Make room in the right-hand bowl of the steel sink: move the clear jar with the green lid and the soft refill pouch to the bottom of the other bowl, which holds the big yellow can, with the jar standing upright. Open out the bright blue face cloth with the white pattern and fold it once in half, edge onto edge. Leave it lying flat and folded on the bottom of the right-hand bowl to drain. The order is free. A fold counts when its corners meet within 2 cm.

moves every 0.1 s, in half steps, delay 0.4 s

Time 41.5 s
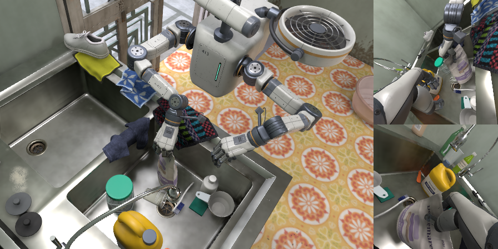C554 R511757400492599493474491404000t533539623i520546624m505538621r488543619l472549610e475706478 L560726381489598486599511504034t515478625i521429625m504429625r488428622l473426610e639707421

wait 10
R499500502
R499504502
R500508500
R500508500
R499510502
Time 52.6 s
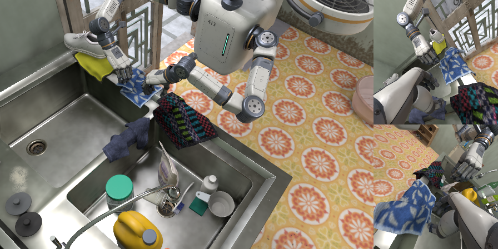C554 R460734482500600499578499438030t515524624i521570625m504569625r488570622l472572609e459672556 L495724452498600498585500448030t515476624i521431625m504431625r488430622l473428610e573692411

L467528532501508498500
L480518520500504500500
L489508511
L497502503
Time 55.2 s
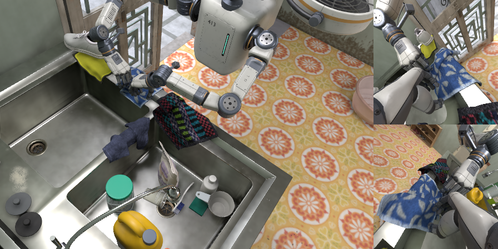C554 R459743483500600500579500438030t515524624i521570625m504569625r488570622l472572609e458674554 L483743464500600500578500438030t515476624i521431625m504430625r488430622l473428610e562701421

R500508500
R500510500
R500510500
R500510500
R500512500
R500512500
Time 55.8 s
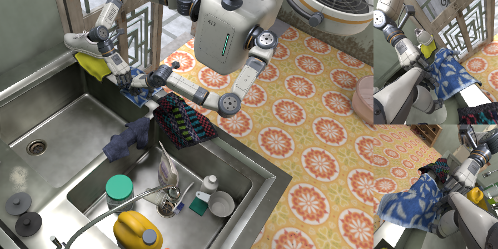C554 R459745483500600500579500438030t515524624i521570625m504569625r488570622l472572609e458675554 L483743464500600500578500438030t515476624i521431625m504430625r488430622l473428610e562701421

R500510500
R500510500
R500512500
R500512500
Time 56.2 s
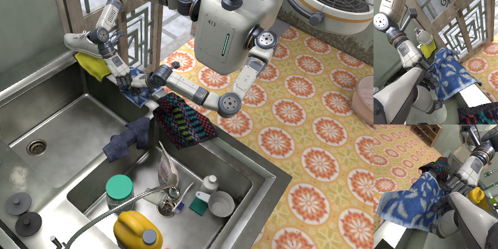C554 R459747483500600500579500438030t515524624i521569625m504569625r488570622l472572609e458675553 L483743464500600500578500438030t515476624i521431625m504430625r488430622l473428610e562701421

R500498500m500501501
hold
hold
Ri499500500
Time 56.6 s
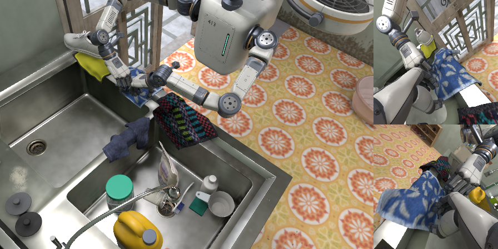C554 R459749483500600499579499438029t515524624i521569625m504569625r488570622l472572609e458676553 L484743464500600500578500438030t515476624i521431625m504430625r488430622l473428610e562701421

R500500500
hold
hold
R500504500m499501500
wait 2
R498504499i501501501
hold
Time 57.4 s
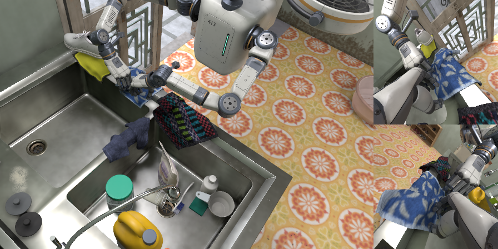C554 R459748483500600500579500438030t515524624i520569625m504569625r488570622l472572609e458676553 L483743464500600500578500438030t515476624i521431625m504430625r488430622l473428610e562701421

R500504500
Rm501501501
Ri500501500
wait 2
R499506502501500498500
R499506504496500492500m500501500
R497508503492500488500
R497508503488500485500
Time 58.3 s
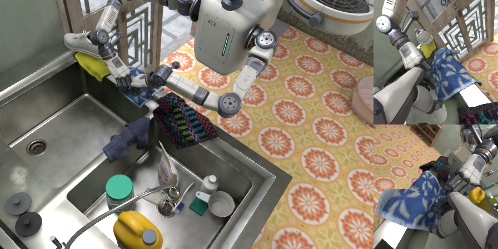C554 R459748483500600499579500438030t515524624i521569626m504569626r488570622l472572609e458676553 L483743464500600500578500438030t515476624i521431625m504430625r488430622l473428610e562701421

R499508504492500488500
R499506502496500494500
hold
hold
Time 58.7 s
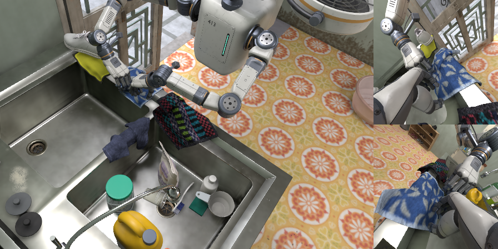C554 R459749483508599493578490439030t515524624i521569626m504569625r488570622l472572609e458677553 L484743464500600500578500438030t515476624i521431625m504430625r488430622l473428610e562701421

Rm499500500
hold
Ri500501499
hold
Ri500501500
Rt500504500i500498500m501495500r500495500l500495500
hold
Rt500504500i500497500m500495500r500495500l500495500
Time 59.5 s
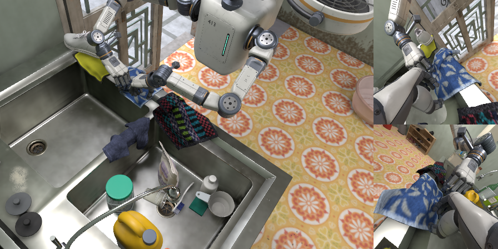C554 R459749483510599492578487439030t515525624i521570625m503570625r488570622l472572609e458677553 L484743464500600500578500438030t515476624i521431625m504430625r488430622l473428610e562701421

R500506500t500503501i500497501m500495500r500495500l500495500
Rt500503501i500497501m500495500r500495500l500495500
Rt500503500i500496500m500495500r500495500l500495500
Rt500505500i500494500m500494500r500495500l500495500
Rt500505500i500495500m500494500r500495500l500495500
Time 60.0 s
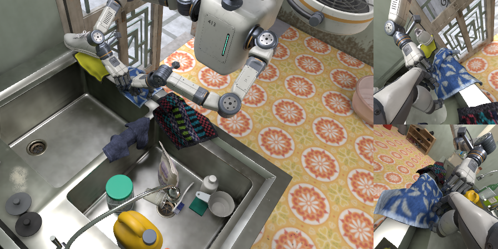C554 R459749483510599491578487439022t515529624i521567625m504565625r488565622l472567609e458677553 L484743464500600500578500438030t515476624i521431625m504430625r488430622l473428610e562701421

Rt500504500i500495500m500494500r500494500l500495500
Rt500505500i500494500m500494500r500494500l500495500
Rt500505500i500494500m500494500r500494500l501495500
Rt500506499i500494499m500493499r500494500l501495500
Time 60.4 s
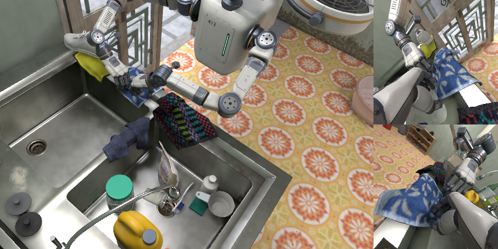C554 R459749483511599491578486439011t515534625i521562626m504559626r487558622l472560609e458677553 L484743464500600500578500438030t515476624i521431625m504430625r488430622l473428610e562701421

Rt500509499i500492499m500499499l500495500
Rt500508498i500495499m500497498
Rt502521493i499489496m501493497l500498500
Rt503532485i498483492m501489495
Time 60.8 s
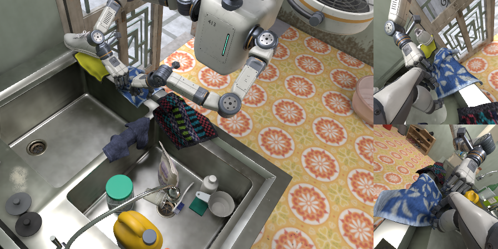C554 R459749483511599491578486439004t515536625i521557626m504555627r487551622l472553609e458677553 L484743464500600500578500438030t515476624i521431625m504430625r488430622l473428610e562701421

Rt504536482i498480491m501487495
hold
Rm501488494
Ri493483492
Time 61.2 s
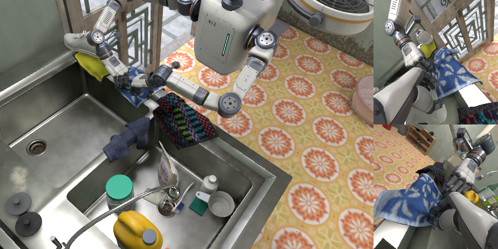C554 R459749483511599491578486439001t515538625i521555626m504554626r487547622l472549609e458677553 L484743464500600500578500438030t515476624i521431625m504430625r488430622l473428610e562701421

R501508503i492485493
Ri493483492
R499510502t504533483
hold
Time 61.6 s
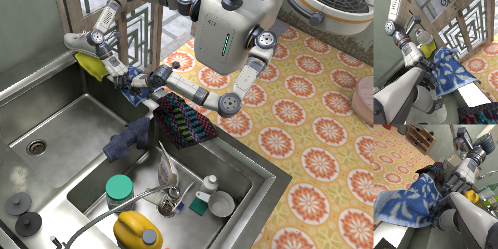C554 R459749483511599491578486439000t516541625i528552625m505553627r487547622l472549609e458677553 L484743464500600500578500438030t515476624i521431625m504430625r488430622l473428610e562701421

hold
Ri499480491
R500510500
hold
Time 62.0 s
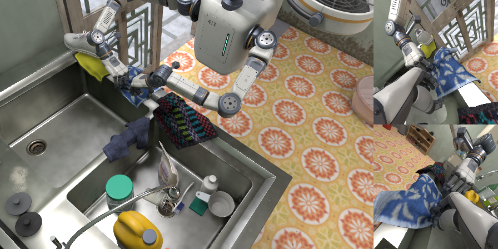C554 R459749483511599491578486439000t514541624i521555626m504553626r487547622l472549609e458677553 L484743464500600500578500438030t515476624i521431625m504430625r488430622l473428610e562701421

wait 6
R497504501 L495502502
R497498503 L491506507
R491492507 L484508513
R488488510 L482508515
R486488510 L484508515
R488492508 L490506509
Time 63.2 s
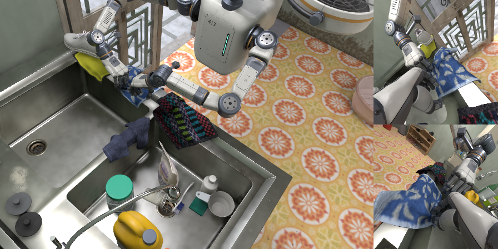C554 R459749483511599491578486439000t514541624i520555626m504553626r487547622l472549609e458677553 L483743464500600500578500438030t515476624i521431625m504430625r488430622l473428610e561701422

L494502504
R497498501 L497502501500498500500
hold
hold
